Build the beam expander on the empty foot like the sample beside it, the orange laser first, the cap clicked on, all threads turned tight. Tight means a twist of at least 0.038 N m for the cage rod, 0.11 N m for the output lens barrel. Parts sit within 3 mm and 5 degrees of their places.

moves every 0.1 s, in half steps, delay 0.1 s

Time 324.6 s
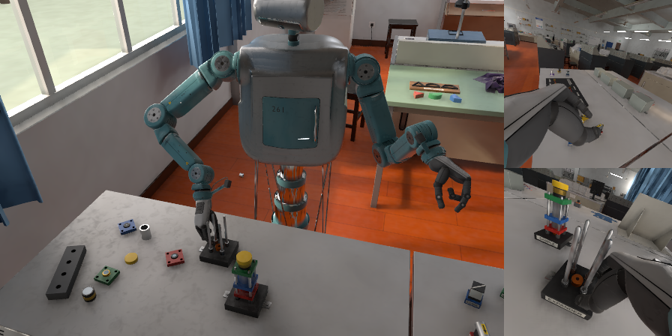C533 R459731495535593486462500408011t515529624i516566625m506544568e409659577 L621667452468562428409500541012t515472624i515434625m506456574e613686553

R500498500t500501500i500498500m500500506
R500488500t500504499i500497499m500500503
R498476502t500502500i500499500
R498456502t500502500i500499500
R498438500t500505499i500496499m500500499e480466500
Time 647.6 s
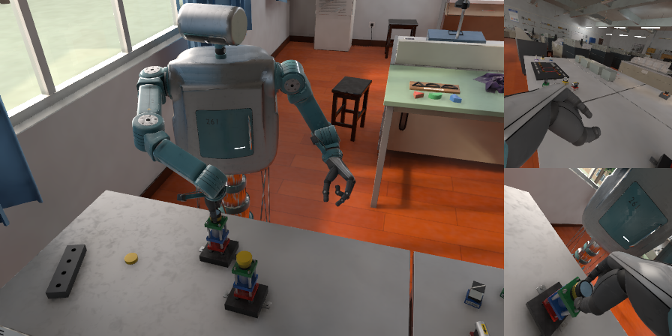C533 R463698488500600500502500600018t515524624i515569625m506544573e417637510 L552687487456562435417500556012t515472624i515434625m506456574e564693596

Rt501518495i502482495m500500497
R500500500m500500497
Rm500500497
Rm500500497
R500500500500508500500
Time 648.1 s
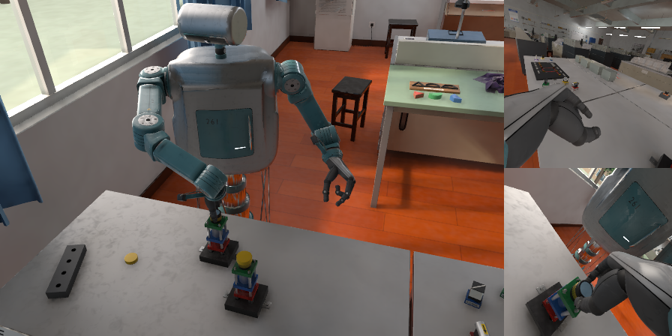C533 R463698488500600500502500600017t515525624i515568625m507544568e417637510 L552687487456562435417500556012t515472624i515434625m506456574e564693596

R500500500500544500500m500500497
R500500500500586500500
R498500498500608500500m500500497e387502503
R500500498500612500500
R500500498500612500500
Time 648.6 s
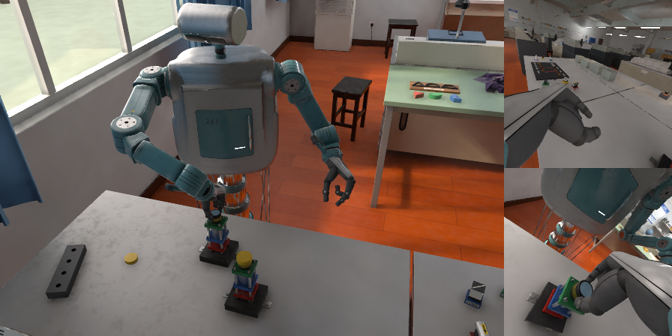C533 R463698488499600500567501574017t515525624i515568625m507544564e396638511 L552687487456561435417500556012t515472624i515434625m506456574e564693596

R500500498498610498500m500501498e396486524
R498500500498600498500
R498500500498592498500e443448516
R498502498500582498500
R498500498500572498500
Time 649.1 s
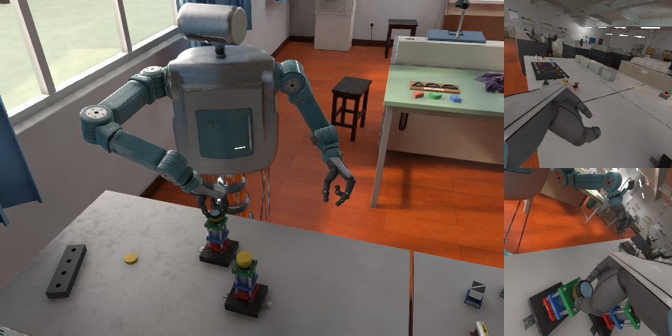C533 R463698488500600500600500495017t515525624i515568625m507545562e377628515 L552687487456562435417500556012t515472624i515434625m506456574e564693596

R498500500502564500500e495458503
R500502502502562500500e491494504
R502502502502570500500e484548507
R500502500500582500500e488578508
R498502498498594500500
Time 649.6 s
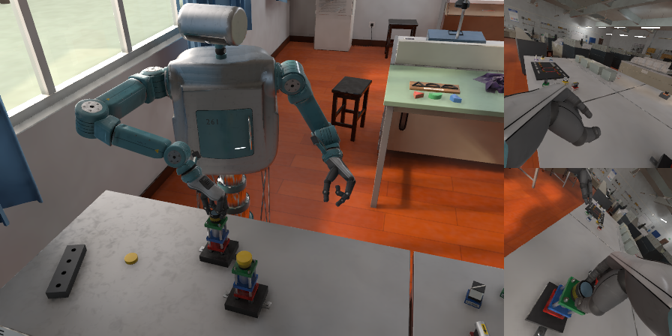C533 R463698488500600501578501437017t514525624i515569625m507545562e374632517 L552687487456562435417500556012t515472624i515434625m506456574e564693596

R498500498498604500500
R498500498500610500500
R498500500500614500500e586530474
R498500500500598502500t502511498i502489498e583516478
R500500500500554502500t500502500i500498500
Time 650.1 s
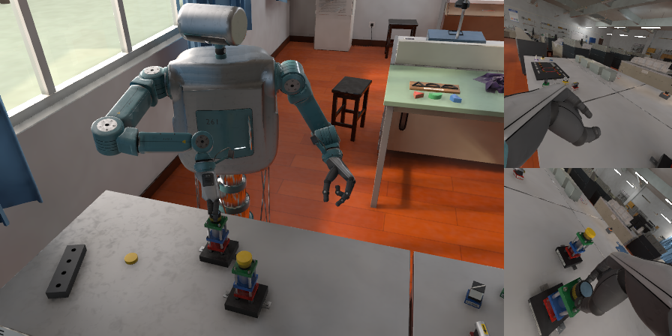C533 R462698488501600500496500400017t514525624i515568625m507545562e390641512 L552687487456562435417500556012t515472624i515434625m506456574e564693596

R500500502500518502500t500499500i500501500
Rt500499500i500501500
Rt500498500i500502500
Rt500498500i500502500
Rt500493500i500507500m500499503
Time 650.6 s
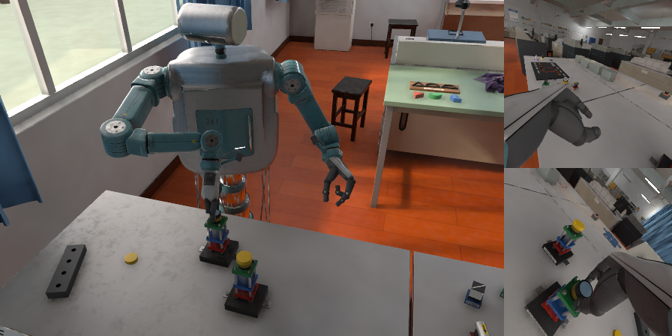C533 R462698488500600500488500401021t514522624i515571625m507545562e392642512 L552687487456562435417500556012t515472624i515434625m506456574e564693596

Rt500494500i500506500m500498507
Ri500504500m500499509
Rt501499500m500499507
Rt501500500m500500505
Rm500500503
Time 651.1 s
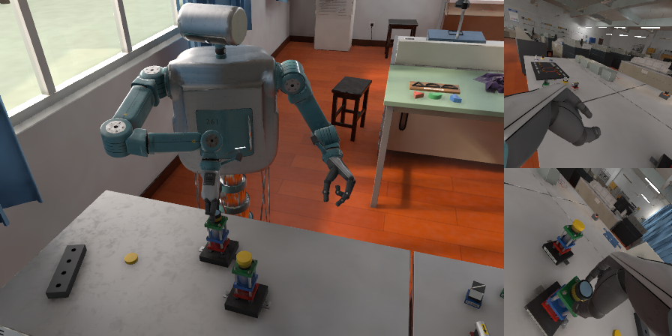C533 R462698488500600500488500401029t515517624i515577625m507543572e392642512 L552687487456562435417500556012t515472624i515434625m506456574e564693596

R500500498500484500500
R500500498500442500500e449478509
R498500500500406500500
R498500502502390500500m500500501
R500500502502392498500e434464522
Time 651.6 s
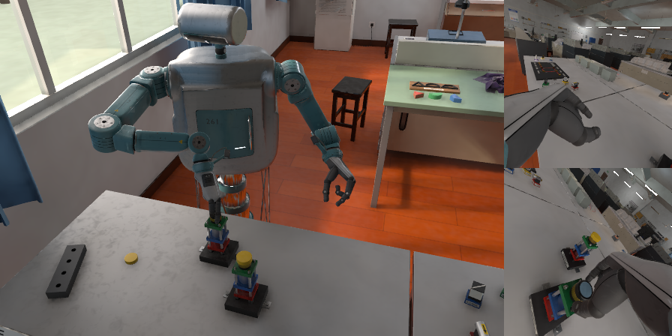C533 R462698488499600500544501410029t515517624i515577625m507543574e379637515 L552687487456561435417500556012t515472624i515434625m506456574e564693596

R500500500500402498500
R500500498500412498500e480450506
R500500498500420498500
R501498496500428498500
R500500498500432500500
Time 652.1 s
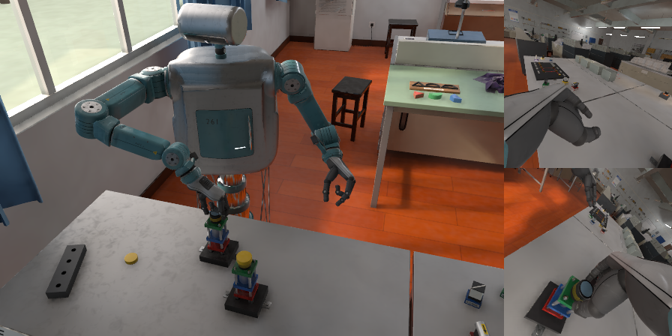C533 R462698488500600500594500467029t515517624i515577625m507543574e375627516 L552687487456562435417500556012t515472624i515434625m506456574e564693596

R500500498500430500500e516520493
R500500500500422500500
R502498502500416500500
R501500504500406500500
R502500502500396500500e585524476
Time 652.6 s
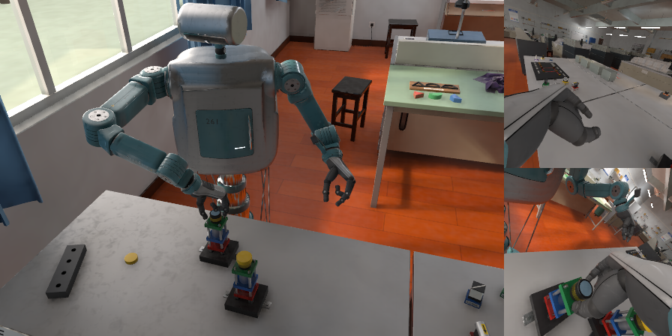C533 R462698488499600500592501538029t515517624i515577625m507543574e383636513 L552687487456562435417500556012t515472624i515434625m506456574e564693596

R502500500500390500500
R502500500500388500500
R500502502500388500500e619498490
R500502502498388502500t500501500i500499500
R500498500498420502500t500505500i500495500
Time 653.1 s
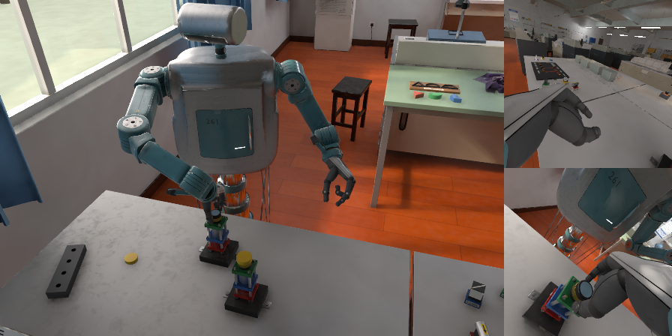C533 R463698488501600501517499598029t515517624i515577625m507543574e412637510 L552687487456562435417500556012t515472624i515434625m506456574e564693596

R500498498499464504500
R497500497t500505500i500495500
Rt500504500i500495500
Rt500504500i500495500
R500500500498500500500t500504500i500495500
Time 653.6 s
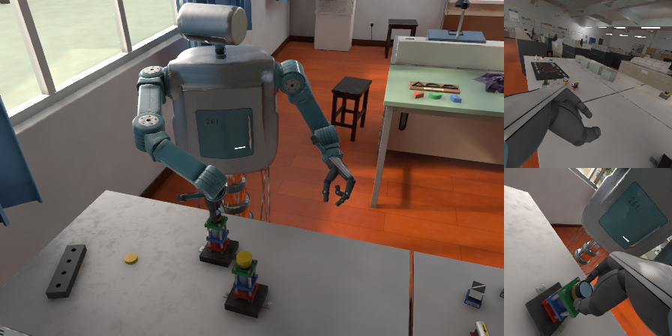C533 R463698488500600501502499600020t515522625i515570626m507543574e417637510 L552687487456562435417500556012t515472624i515434625m506456574e564693596

Rt500501500i500498500
Rt500508498i501492498m500500498
Rt501515496i502485496m500500497
Rt502519495i503482495m500500497
Rm500500497
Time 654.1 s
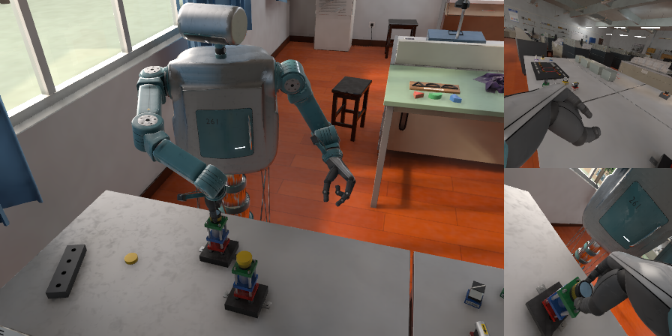C533 R463698488500600500502500600017t515524624i515568625m507543572e417637510 L552687487456562435417500556012t515472624i515434625m506456574e564693596

Rt502519495i503481494m500500497
Rm500500497
Rm500500497
R500500500500532500500
R500500498500576500500i502482495m500500497e425500496
R498500498500604500500
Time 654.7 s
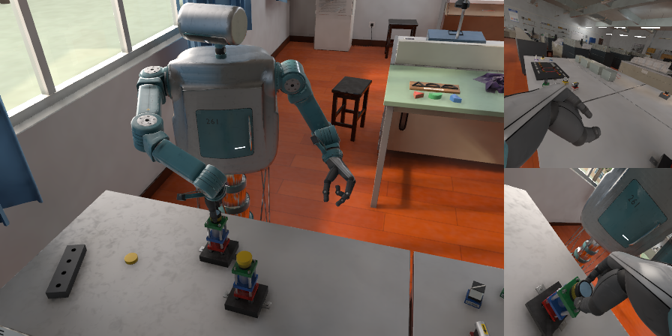C533 R463698488500600500518500598017t515524624i516568625m507543567e410637510 L553687487456561435417500556012t515472624i515434625m506456574e564693596

R498500498500610500500m500500497
R498500498500612498500e383494517
R498500498500612498500
R498500500500604498500m500501498
R500500500500594500500e436456519
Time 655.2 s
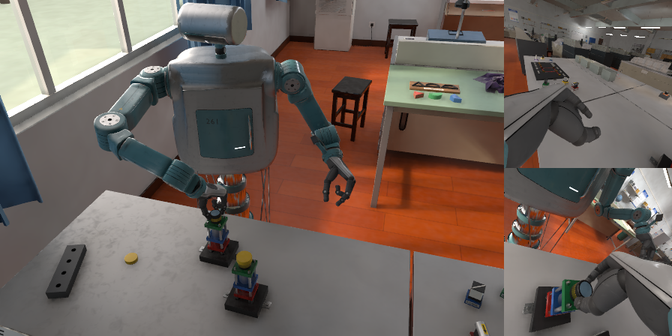C533 R463698488499600500592501539017t515524624i515568625m507543564e382635514 L552687487456561435417500556012t515472624i515434625m506456574e564693596

R500500500498586500500
R498500500498574500500e480432508
R498500500500564498500
R498502502502560498500e495476503
R499502504502562498500e487524505
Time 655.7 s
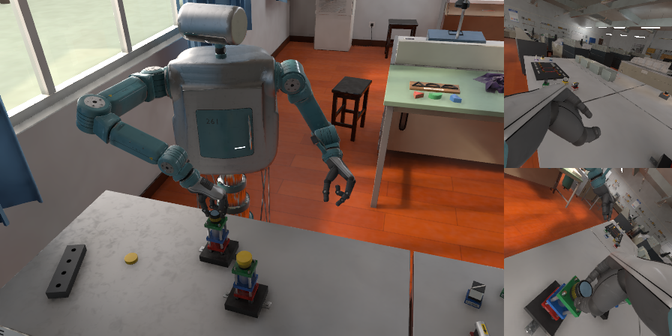C533 R462698488500600500596500471017t515524624i515568625m507544563e377621516 L552687487456561435417500556012t515472624i515434625m506456574e564693596

R500502502502572500500e484570507
R498502500500584500500e495582505
R498502498500596500500
R498502498500606500500
R498500500500612502500e575534476
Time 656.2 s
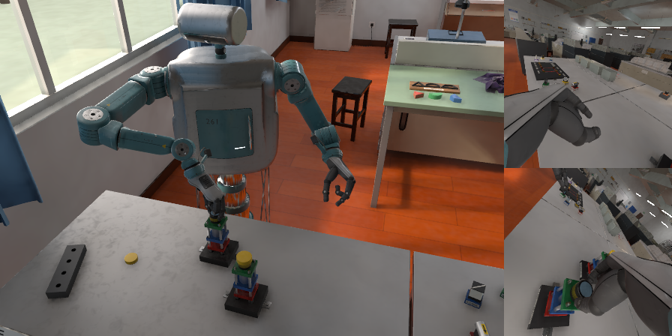C533 R462698488501600501552500415017t515524624i515568625m507544563e379637515 L552687487456562435417500556012t515472624i515434625m506456574e564693596

R500500500500612502500t502516496i503483495m500501500e592522473
R500500500500582502500t500507499i501492499e574506480
R500500502500538502500t500499500i500501500m500499500
Rm500499500
Rt501499500i500502500
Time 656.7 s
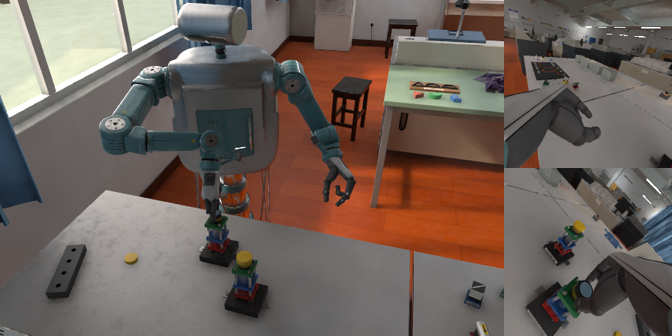C533 R462698488501600500488500401019t514523624i515569626m507545563e392639511 L552687487456562435417500556012t515472624i515434625m506456574e564693596

Rt501498500i500502500
Rt500496500i500504500
Rt500493500i500507500m500499505
Rt500495500m500499508
Ri500503500m499500509
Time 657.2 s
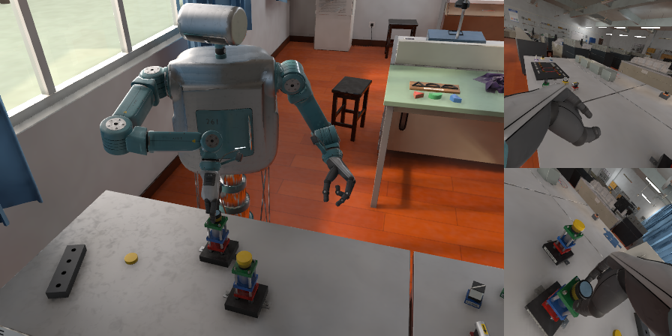C533 R462698488500600500488500401028t515517624i515577626m507543567e392639511 L552687487456562435417500556012t515472624i515434625m506456574e564693596

Rm499500506
Rm500501504
hold
Rm500500502
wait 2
R500500498500456500500
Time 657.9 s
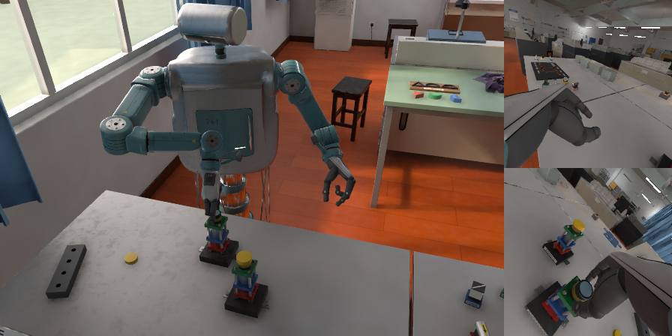C533 R462698488500600500488500401029t515516624i515577626m506543574e392639511 L552687487456562435417500556012t515472624i515434625m506456574e564693596

R500500498500410500500
R496500499500390500500e410470525
R498500502500390500500
R500500500500400498500e451460518
R500498500500412498500e475450509
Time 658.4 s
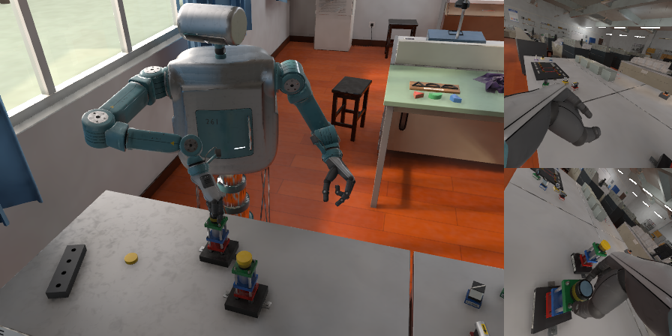C533 R462698488499600500563501422029t515516624i515577626m506543574e375632516 L552687487456562435417500556012t515472624i515434625m506456574e564693596

R500498498500420498500
R500498498500428498500
R501498496500434498500
R501498496500436500500e509530496
R500500500500430500500
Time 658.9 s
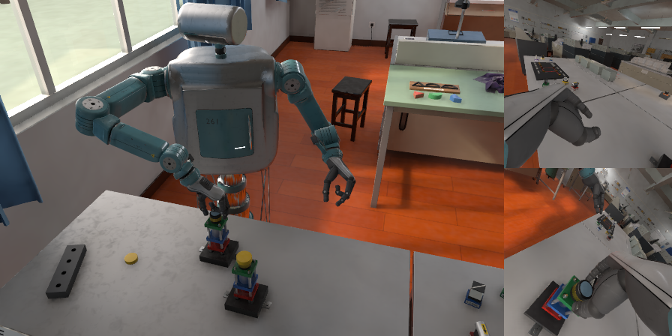C533 R462698488500600500596500473029t515516624i515577626m506543574e376625516 L552687487456562435417500556012t515472624i515434625m506456574e564693596

R500502502500420500500
R502500502500412500500
R502500502500402500500
R502500502500392500500
R502500502500388500500e610506477
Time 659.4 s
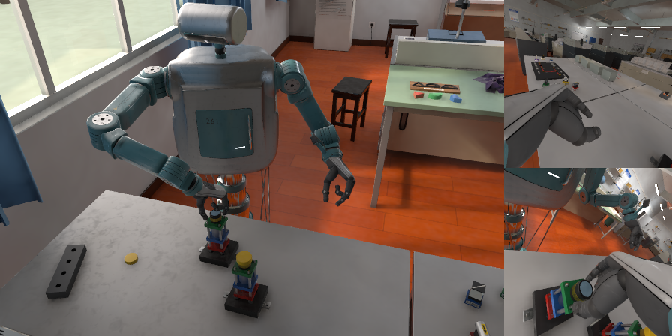C533 R462698488500600500584500554029t515516624i515577626m506543574e390639512 L552687487456562435417500556012t515472624i515434625m506456574e564693596

R502500500500388500500
R500500500498388502500
R500502502498398502500t500503500i500496500
R498500500498438502500t500505500i500494500
Ri500494500
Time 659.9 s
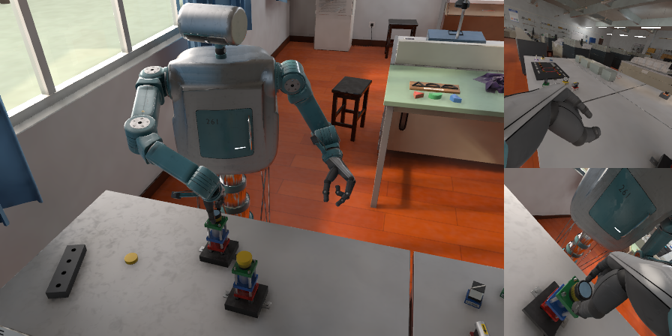C533 R463698489501600501506499600027t515517624i515576626m506543574e416638510 L552687487456562435417500556012t515472624i515434625m506456574e564693596

R497500497500496502500t500504500i500494500
Rt500504500i500494500
Rt500504500i500494500
Rt500504500i500498500
Rt500504499i501494498
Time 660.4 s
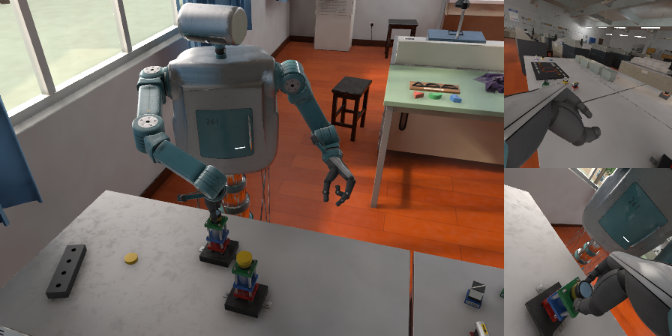C533 R463698488500600501501499600019t515522625i515569626m506543574e417638510 L552687487456562435417500556012t515472624i515434625m506456574e564693596

Rt501511498i502487497m500500497
Rt502517496i503480494
Rt502518495m500500497
Rt501519495i502481494m500500497
Rm500500497
R500500500t502518495m500500497
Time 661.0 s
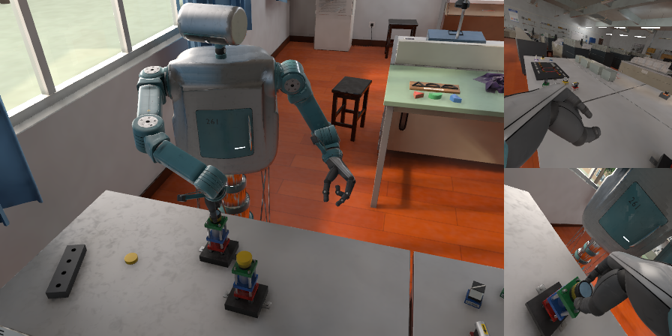C533 R463698488500600501502499600017t515523624i515567625m506543570e417638510 L552687487456562435417500556012t515472624i515434625m506456574e564693596

R500500500498510500500m500500497e489492495
R500500500498550502500
R500500498500588500500m500500497
R498500498500608498500e386508505
R498500498500612498500m500500497
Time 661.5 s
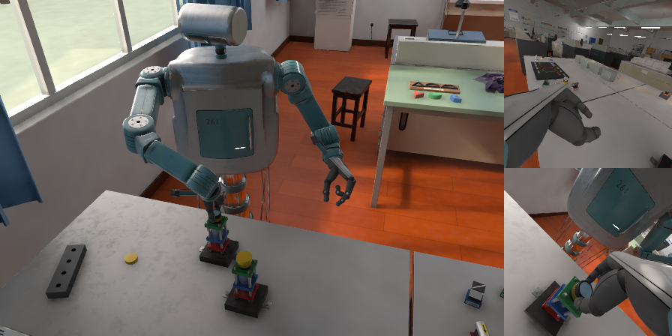C533 R463698488500600500543500590017t515523624i515567625m506543566e401639510 L552687487456561435417500556012t515472624i515434625m506456574e564693596

R498500498500614500500e385494521
R498500498500612500500e396478524
R498500498500602498500m500501499
R498500498500592498500e443452518
R498500500500582498500
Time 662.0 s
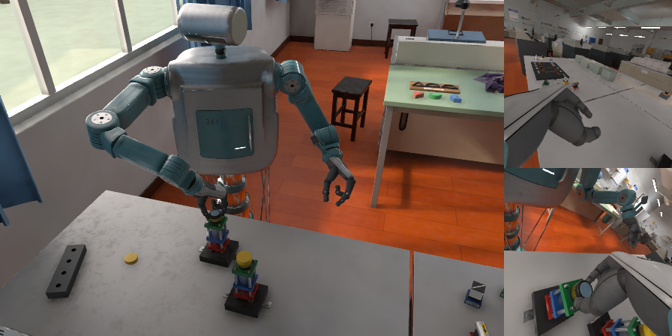C533 R463698488499600500597501524017t515523624i515567625m506544564e381635514 L552687487456562435417500556012t515472624i515434625m506456574e564693596

R498500500498572500500
R498500502500566500500e491466504
R500502502500566500500e484508507
R499502504500574500500e484558509
R498502502500584500500e492580508
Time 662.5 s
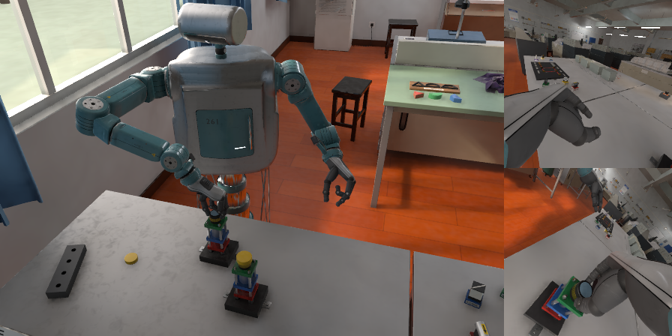C533 R463698488499600500591501459018t515523624i515567625m506544563e375626516 L553687487456562435417500556012t515472624i515434625m506456574e564693596

R497502497500594500500
R498500498498606500500
R498500500498598500500
R498500500498574500500
R500500500500546502500t501509499i502490498e539508488
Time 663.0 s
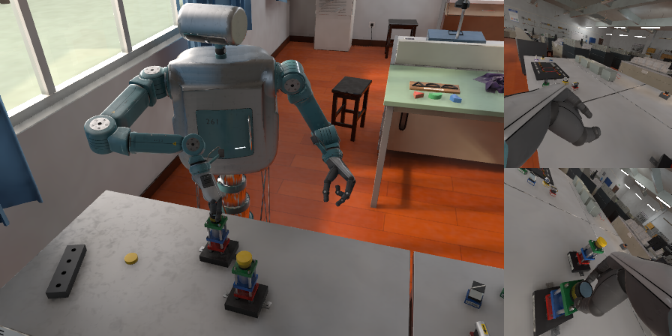C533 R462698488501600500525500403017t515524624i515568625m506544563e383643515 L552687487456562435417500556012t515472624i515434625m506456574e564693596

R500500502500520502500t499500500i500500501
Rt500499500i500501500
Rt500499500i499502500
Rt500498500i500501499
Rt500497500i500502500
Rt500493500i500508500m500499504
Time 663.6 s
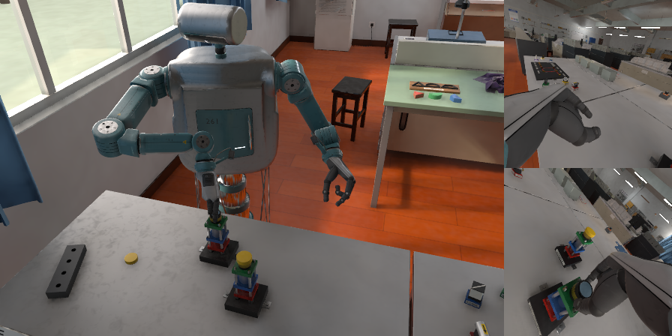C533 R462698488500600500511500401021t515521624i514571626m506544563e386643514 L552687487456562435417500556012t515472624i515434625m506456574e564693596

Rt500495500i500508500m500499507
Rt500497500i500505500m500499509
hold
Ri501499500m500500504
Rm500501502
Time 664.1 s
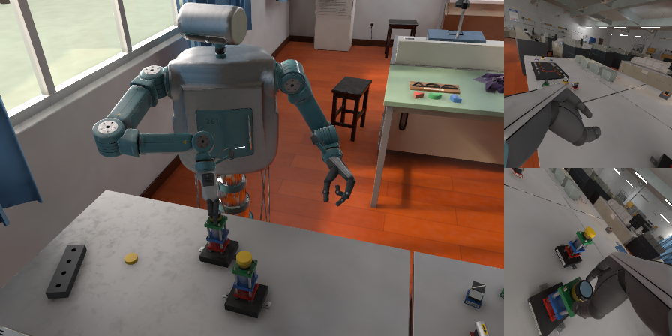C533 R462698488500600500511500401029t515516624i514578626m506543572e386643514 L552687487456562435417500556012t515472624i515434625m506456574e564693596

R500500498500490500500
R500500498500472500500m500500501
R500500500500444500500m500500501
R500500500500414500500
R500500500500402500500e445464516
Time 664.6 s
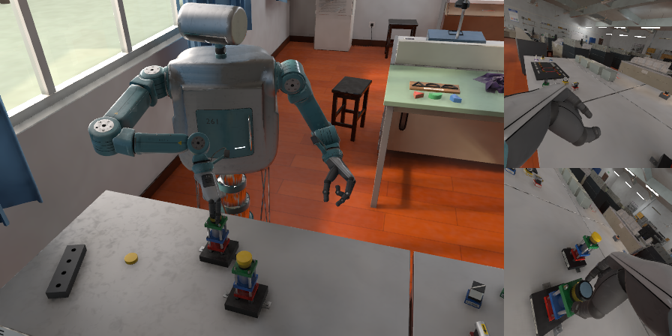C533 R462698488500600500540500408029t515516624i515577626m506543574e378640516 L552687487456561435417500556012t515472624i515434625m506456574e564693596

R500498500500406498500e463454510
R500498500502414498500
R500498498500422498500e498460498
R501498496500426498500
R501498496500428500500
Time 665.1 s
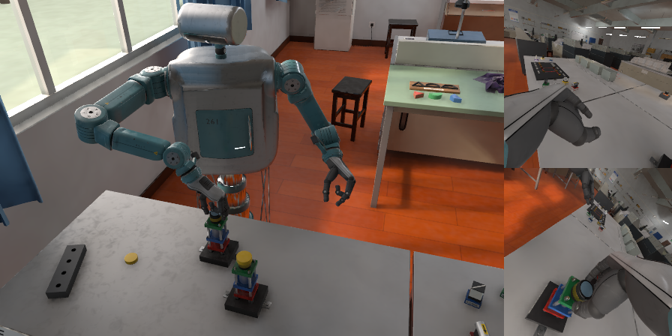C533 R462698488500600500593500464029t515516624i515577626m506544574e374630517 L552687487456562435417500556012t515472624i515434625m506456574e564693596

R502500500500422500500e523520491
R502502502500416500500
R502500502500408500500
R502500502500398500500
R502500502500392500500e595516476
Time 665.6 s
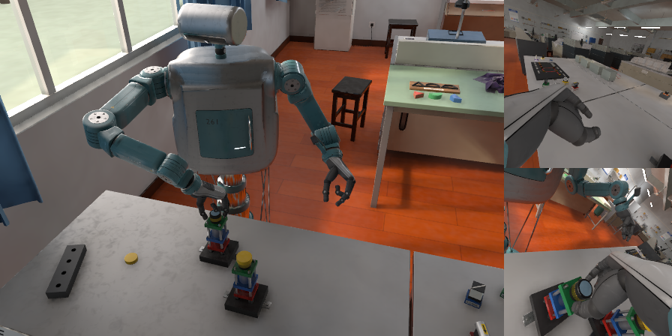C533 R462698488499600500593501538029t515516624i515577626m506544574e386638513 L552687487456562435417500556012t515472624i515434625m506456574e564693596

R502500500500388500500
R500500500500388500500
R500500502500388502500e618490494
R500500500498402502500t501504500i500496500
R500498500498442502500t501505500i500495500
